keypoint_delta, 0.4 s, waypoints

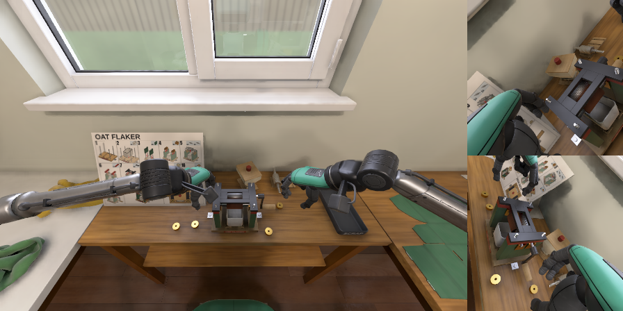R 185 404 265, 1 100 0, -68 1 74, 37, tips 15 21 124, 23 73 125, 6 73 125, -10 41 66, -21 40 59. L -93 417 288, 1 100 2, -34 3 -94, 66, tips 15 -6 124, 24 -87 125, 6 -87 125, -10 -41 65, -21 -39 59. Head 0 38. Camera 586, 0 66 75, 100 0 0

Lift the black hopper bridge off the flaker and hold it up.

R522464509501500511495499492t500500500m500500500r500500500l500499501 L582478516523501497475500507t500500500i500500500m500500500r500501501l500500501 E500500
